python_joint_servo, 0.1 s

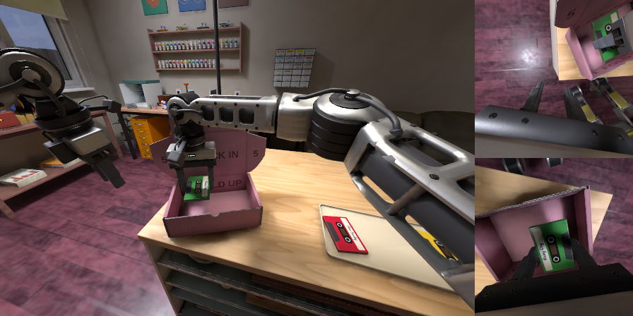R joints 106 -1 -99 62 -72 89 -119, 493 45 891, 0 0 -100, 0 100 0, 63. L joints 105 52 -83 100 -79 98 11, 457 222 960, 13 -11 -99, -63 -77 0, 40. Torso joints 267. Base. Camera 130 -13 1168, 87 -13 -47, -15 -99 0
right.servo_j([1.843, -0.013, -1.733, 1.080, -1.256, 1.556, -2.076])
right.gripper.move(0.063)
left.servo_j([1.839, 0.905, -1.443, 1.744, -1.372, 1.702, 0.192])
left.gripper.move(0.040)
torso.move(0.267)
base.move(0.000, 0.000, 0.000)

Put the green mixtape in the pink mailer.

right.servo_j([1.784, -0.008, -1.792, 1.121, -1.282, 1.469, -2.055])
right.gripper.move(0.060)
left.servo_j([1.837, 0.906, -1.444, 1.746, -1.373, 1.701, 0.193])
torso.move(0.268)
